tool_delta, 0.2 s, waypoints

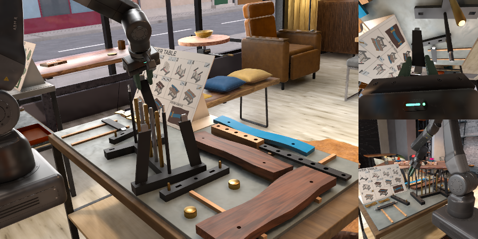R -142 303 1189, -4 88 48, -86 21 -46, 33. Base. Camera 532, -3 35 94, 100 8 0

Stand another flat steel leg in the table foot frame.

R528504486499491501467
